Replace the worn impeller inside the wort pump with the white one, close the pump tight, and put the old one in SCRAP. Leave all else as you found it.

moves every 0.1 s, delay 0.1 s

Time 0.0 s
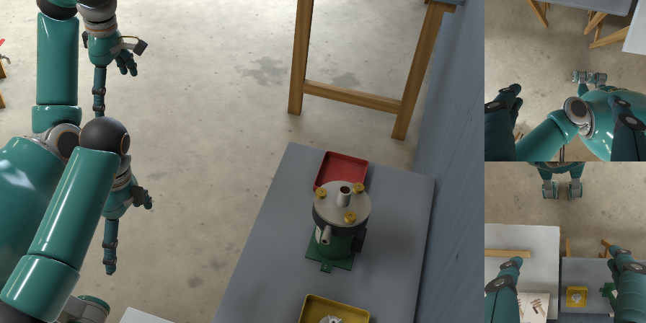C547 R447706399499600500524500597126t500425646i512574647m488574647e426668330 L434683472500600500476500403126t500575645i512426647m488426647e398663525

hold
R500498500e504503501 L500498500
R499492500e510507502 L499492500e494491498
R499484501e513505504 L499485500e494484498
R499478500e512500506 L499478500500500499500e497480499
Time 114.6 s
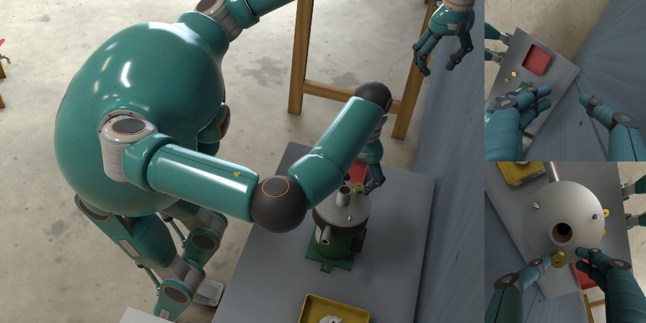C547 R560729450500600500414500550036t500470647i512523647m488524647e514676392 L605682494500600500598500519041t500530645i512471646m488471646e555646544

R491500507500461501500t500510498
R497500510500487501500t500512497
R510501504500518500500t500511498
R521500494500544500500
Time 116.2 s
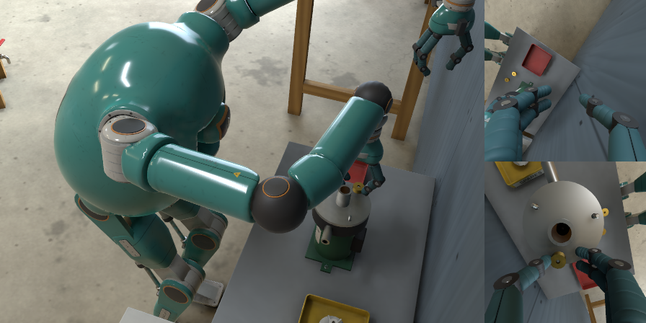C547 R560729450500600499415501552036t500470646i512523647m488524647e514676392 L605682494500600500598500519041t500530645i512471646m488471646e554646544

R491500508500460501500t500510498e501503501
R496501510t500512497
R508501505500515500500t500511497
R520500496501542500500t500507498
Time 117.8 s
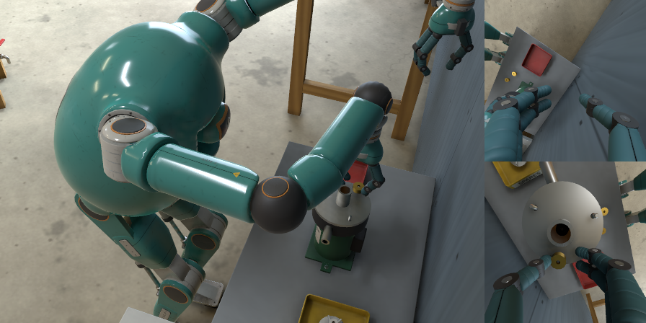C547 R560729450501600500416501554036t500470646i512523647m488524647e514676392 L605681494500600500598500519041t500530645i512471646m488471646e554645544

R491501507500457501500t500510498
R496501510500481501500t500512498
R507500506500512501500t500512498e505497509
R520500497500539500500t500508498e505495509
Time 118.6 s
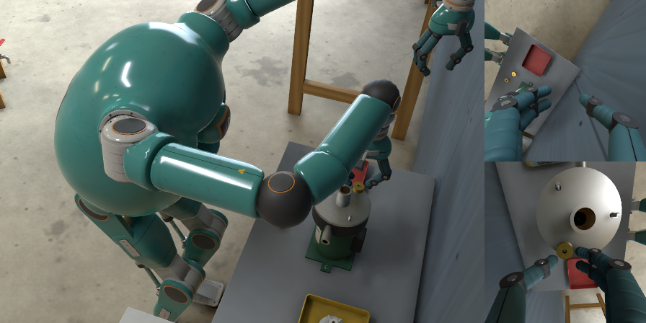C547 R564729452500600500408500539026t500480645i512523647m488524647e517677395 L605682494500600500598500519041t500530645i512471646m488471646e554646544

R500501500500500500500t500497501
R499501493500517499500
R495501484500541499500
R489500488501554500500e490494486
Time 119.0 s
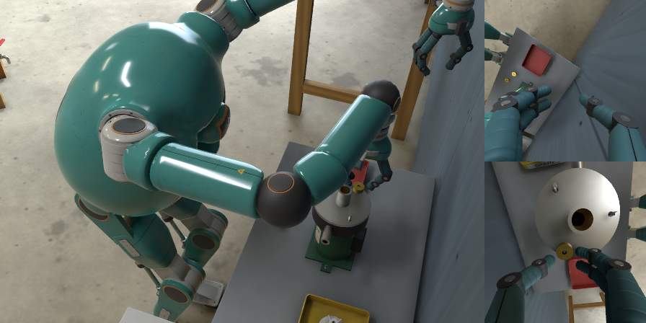C547 R564729451500600500412500548031t500476646i512523647m488524647e516677394 L605682494500600500598500519041t500530645i512471646m488471646e554646544

R483500500501557500500
R487500509500542500500
R497501512500519500500
R504500508500489500500
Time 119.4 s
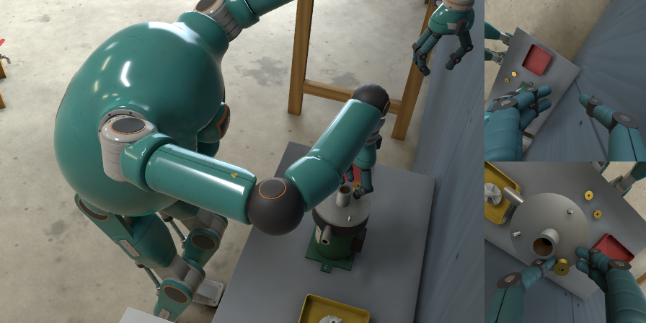C547 R559729449500600500468500595031t500476646i512523647m488524647e513676390 L605682494500600500598500519041t500530645i512471646m488471646e554646544

R506499501500461500500
R505500500500444500500t500504499e502503502
R503500504500440501500t500506499e503502504
R497500506500439501500t500507498e501503501
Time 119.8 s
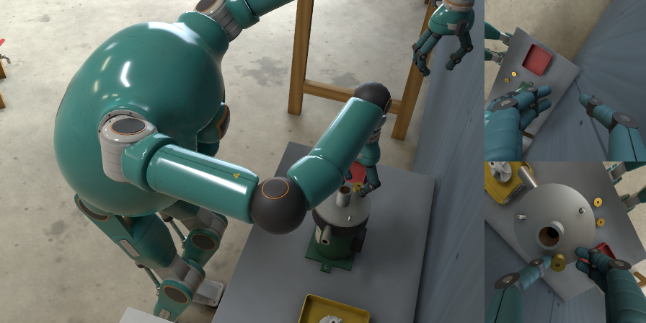C547 R560729450500600500431500572036t500471647i512523647m488524647e514677392 L605682494500600500598500518041t500530645i512471646m488471646e554646544

R490500505500440501500t500508498
R490500506500454500500t500510498
R495500509500478501500t500512497
R507500506500509501500t500512497
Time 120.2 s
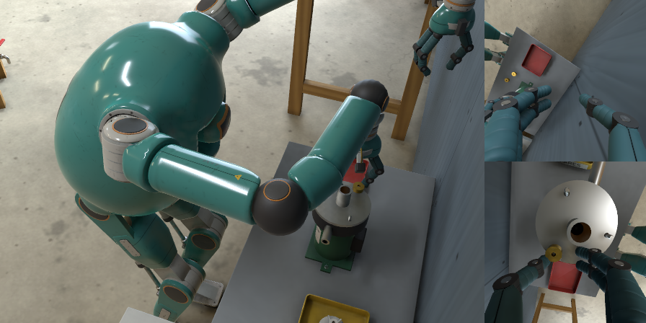C547 R559729452501600500400501501036t500470646i512523647m488524647e515678392 L605682494500600500598500519041t500530645i512471646m488471646e554646544

R520500498500538500500
R517500488500553499500t500499500e500495501
R504500480500558499500t500496501e492494488
R491500485501558499500t500495502e490495485
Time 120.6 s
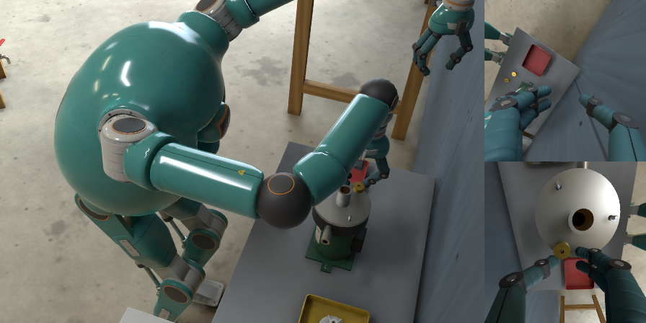C547 R564729451500600500410500543025t500481644i512523647m488524647e516678394 L605682494500600500598500519041t500530645i512471646m488471646e554646544

R482500499501557499500t500496501e492495489
R486500509500543500500e498496498
R497500512500522501500e505498508
R505500508500493500500e505500508
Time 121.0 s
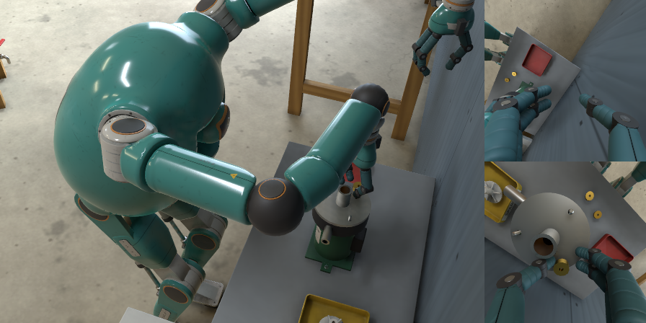C547 R558729449500600500466500594031t500476645i512523647m488524647e513676390 L605682494500600500598500519041t500530645i512471646m488471646e555646544

R506499501500463500500t500501500e502502503
R505500500500446500500e501505500
R502500504500440500500t500506499e502507501
R497500505500439501500t500507499e501506500
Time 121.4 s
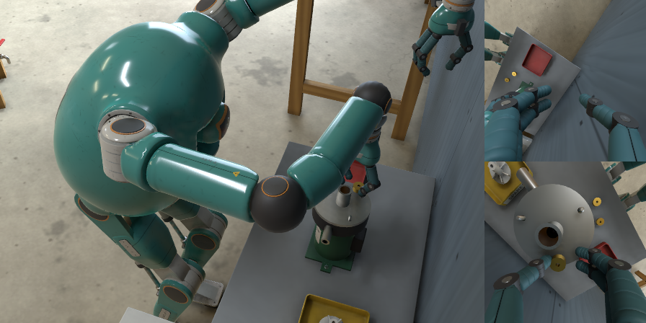C547 R560729450500600500433500574036t500471646i512523647m488524647e514676392 L605682494500600500598500518041t500530645i512471646m488471646e555646544

R491500505500440501500t500508499e499503498
R490500506500452501500t500510498
R494500510500475501500t500512498
R505501507500506501500t500512497
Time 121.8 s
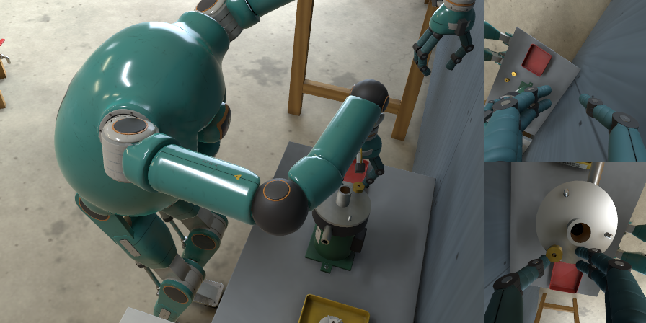C547 R559729452501600500400501502037t500470647i512523647m488524647e515678392 L605682494500600500598500519041t500530645i512471646m488471646e554645544

R518500499500535500500t500508498
R518500489500552499500t500500499e501497502
R506500481500558499500t500497501e493495490
R493500484501559499500t500495501e490495485
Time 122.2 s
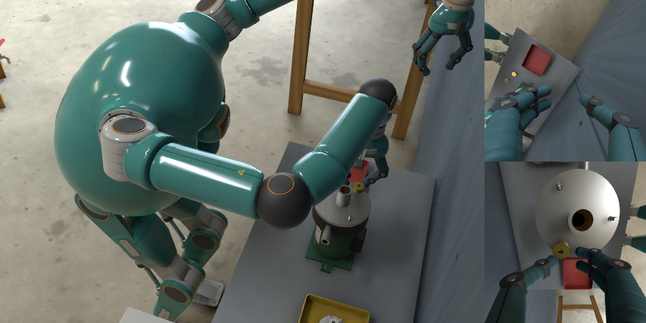C547 R563729452500600500409500540025t500481644i512523647m488524647e516678394 L605682494500600500598500519041t500530645i512471646m488471646e554646544

R483500497501557499500t500496501e492494489
R484501507500546500500
R496499512500524500500
R504500509500496501500
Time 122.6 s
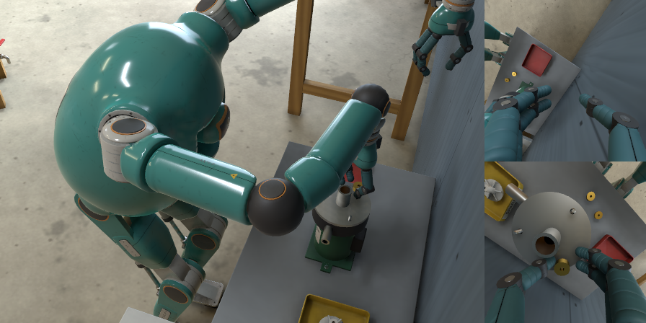C547 R559729449501600500466500594030t500476645i512523647m488524647e513676390 L605682494500600500598500519041t500530645i512471646m488471646e554646544

R506500502500466501500
R505500500500447500500
R503501503500440500500t500505499e501503501
R498500506500439501500t500506499
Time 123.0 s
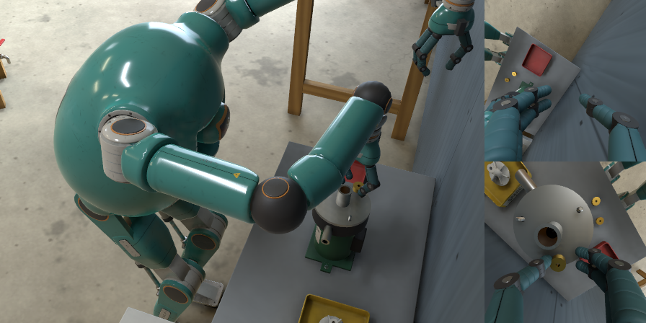C547 R560729450500600499434500575035t500471646i512523647m488524647e514677392 L605682494500600500598500519041t500530645i512471646m488471646e554646544

R492500505500440501500t500507499
R490500506500450501500t500509498
R493500509500473501500t500511498
R503500508500502500500t500512498
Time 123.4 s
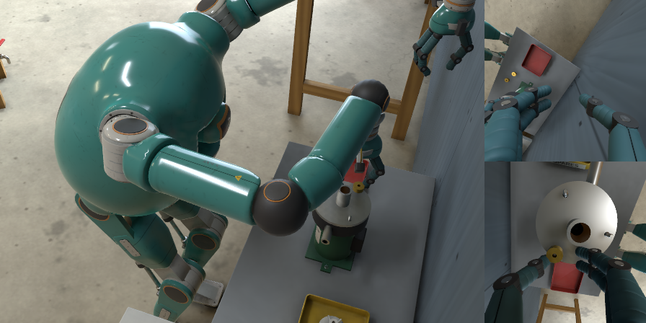C547 R559729452500600500400500503037t500470647i512523647m488524647e515679392 L605682494500600500598500519041t500530645i512471646m488471646e555646544

R517500499500533500500t500508498e504496508
R519501490501552500500t500501500e501494503
R508500482501558499500t500498500e494496491
R494500483500558499500t500497501e491497486
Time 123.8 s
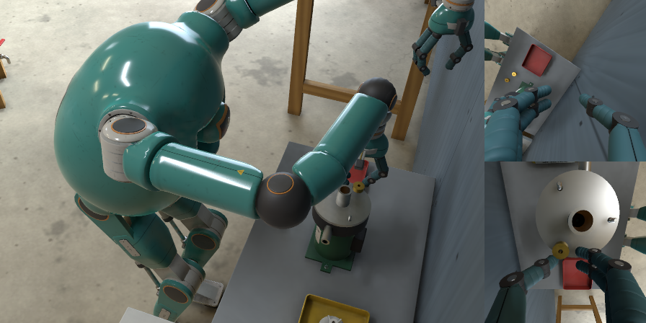C547 R563729452500600500408500539026t500481644i512523647m488524647e516677394 L605682494500600500598500519041t500530645i512471646m488471646e554646544

R484500496500556500500t500496501e492495489
R484500507500548500500e496494496
R494499512500526500500
R503500510500499500500
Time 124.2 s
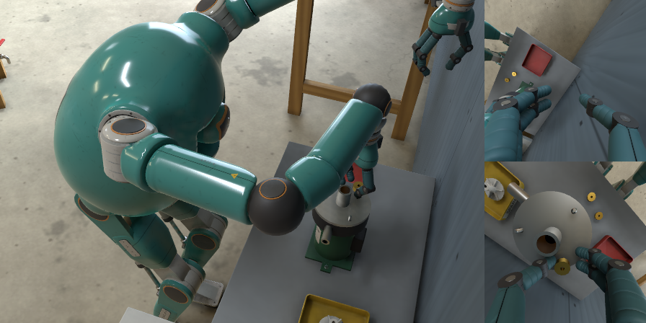C547 R559729449500600500465500594030t500477646i512523647m488524647e513675390 L605681494500600500598500519041t500530645i512471646m488471646e554646544

R506501503500469500500
R506500500501448500500t500503499
R503501503500441501500t500505499
R498501505500439501500t500506499e502503502
